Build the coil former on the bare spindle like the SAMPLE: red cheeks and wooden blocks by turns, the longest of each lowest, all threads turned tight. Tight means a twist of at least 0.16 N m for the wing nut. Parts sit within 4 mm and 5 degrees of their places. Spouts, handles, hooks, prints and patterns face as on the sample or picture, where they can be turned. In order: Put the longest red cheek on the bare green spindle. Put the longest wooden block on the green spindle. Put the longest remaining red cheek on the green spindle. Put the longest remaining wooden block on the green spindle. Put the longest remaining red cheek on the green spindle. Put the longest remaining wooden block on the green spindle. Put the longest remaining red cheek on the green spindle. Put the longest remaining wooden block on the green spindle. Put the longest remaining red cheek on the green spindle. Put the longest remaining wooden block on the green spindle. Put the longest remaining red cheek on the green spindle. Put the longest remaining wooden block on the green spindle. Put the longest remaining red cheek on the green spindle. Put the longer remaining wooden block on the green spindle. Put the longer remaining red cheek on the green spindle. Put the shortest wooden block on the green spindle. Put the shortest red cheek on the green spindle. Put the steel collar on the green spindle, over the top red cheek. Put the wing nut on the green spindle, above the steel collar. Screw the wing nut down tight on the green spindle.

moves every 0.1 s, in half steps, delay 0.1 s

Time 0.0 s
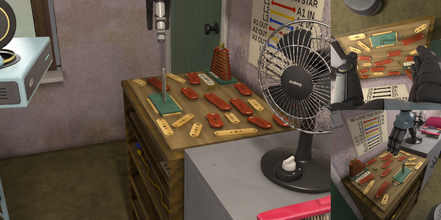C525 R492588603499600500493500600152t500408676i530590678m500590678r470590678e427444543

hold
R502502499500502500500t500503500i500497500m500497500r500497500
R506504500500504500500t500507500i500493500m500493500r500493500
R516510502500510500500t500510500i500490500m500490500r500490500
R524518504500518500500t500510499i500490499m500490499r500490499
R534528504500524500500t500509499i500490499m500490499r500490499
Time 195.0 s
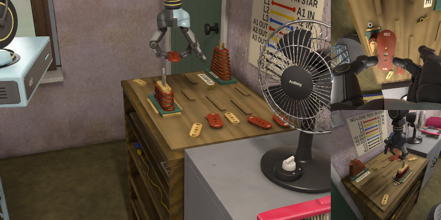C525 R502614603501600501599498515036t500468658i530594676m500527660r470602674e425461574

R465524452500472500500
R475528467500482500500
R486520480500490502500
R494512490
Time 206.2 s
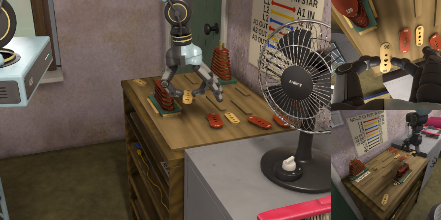C525 R512628563510600499599490494023t500475658i530602673m500522660r470601673e440460563

R458436584500474500500
R458444586500474500500
R455458590500474500500
R454476592500472502500e451494523
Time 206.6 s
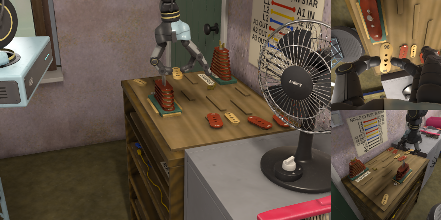C525 R504615581510600501599490512023t500475658i530601674m500522660r470601674e426454564

R459502582500474500500e470508528
R466520568500480500500e487516528
R479528544500488500500e503516521
R488524524500492500500e509514515
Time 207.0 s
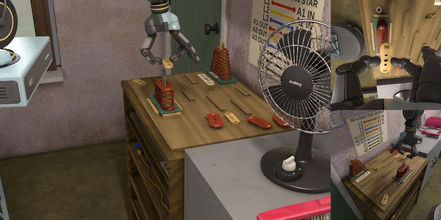C525 R496615595510600502596490527023t500475658i530601674m500522660r470601674e421455569

R496514509e507506506
hold
hold
hold
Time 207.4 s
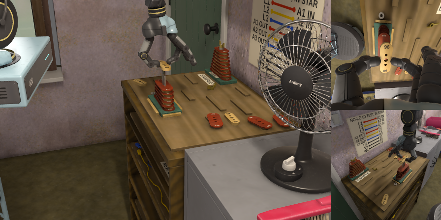C525 R495618599510600502595490530023t500475658i530601674m500522660r470601674e422457571

R498500500
R498502500503500497500
R498504500503500495500
R500508498
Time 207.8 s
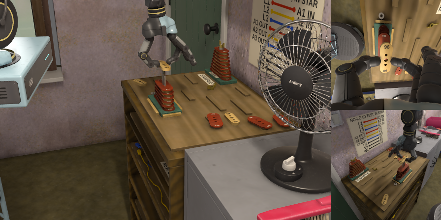C525 R495618599510599502595489530023t500475658i530601674m500522660r470601674e422457571

R500510500
R500512502
R500512500
R500512500
